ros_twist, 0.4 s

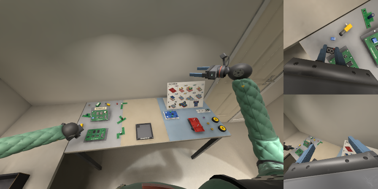R 675 -432 532, 74 58 -34, 61 -79 -1, 110. L 555 477 82, 31 32 -90, 72 -70 0, 26. Base. Camera 143 -9 841, 74 -8 -67, -11 -99 0

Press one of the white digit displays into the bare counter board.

right_twist: {linear: {x: 0.000, y: 0.000, z: 0.000}, angular: {x: 0.00, y: 0.00, z: 0.00}}
right_gripper: {position: 0.110}
left_twist: {linear: {x: 0.015, y: -0.043, z: 0.021}, angular: {x: -0.03, y: 0.03, z: -0.72}}
left_gripper: {position: 0.000}
cmd_vel: {linear: {x: 0.000, y: 0.000}, angular: {z: 0.000}}
